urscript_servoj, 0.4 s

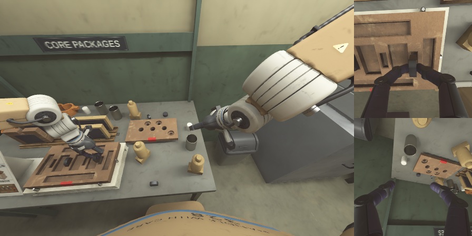R joints 130 15 -117 139 -61 -19 105, 380 -130 332, 55 15 -82, -26 97 0, 70, tips 0 -44 146, 0 43 146. L joints 98 46 -125 98 -61 2 -130, 379 367 142, 0 0 -100, -1 -100 0, 7, tips 0 12 145, 0 -12 146. Torso joints 579. Base. Camera 97 -5 688, 67 -6 -74, -8 -100 0
servoj([2.2653, 0.2568, -2.0364, 2.4198, -1.0657, -0.3337, 1.8325]) # right
rq_move(114) # right
set_thumb([0.000, -0.044, 0.146]) # right
set_index([0.000, 0.043, 0.146]) # right
servoj([1.7171, 0.8107, -2.1799, 1.7038, -1.0569, 0.0291, -2.2761]) # left
rq_move(241) # left
set_thumb([0.000, 0.012, 0.145]) # left
set_index([0.000, -0.012, 0.146]) # left
set_torso([0.579])
set_base([0.000, 0.000, 0.0000])

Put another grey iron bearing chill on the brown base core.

servoj([2.2647, 0.2560, -2.0364, 2.4185, -1.0657, -0.3332, 1.8316]) # right
set_thumb([0.000, -0.045, 0.146]) # right
servoj([1.7003, 0.7810, -2.1828, 1.6962, -1.0602, 0.0096, -2.2541]) # left
rq_move(255) # left
set_thumb([0.000, -0.014, 0.129]) # left
set_index([0.000, 0.027, 0.120]) # left
set_base([0.000, 0.000, -0.0003])
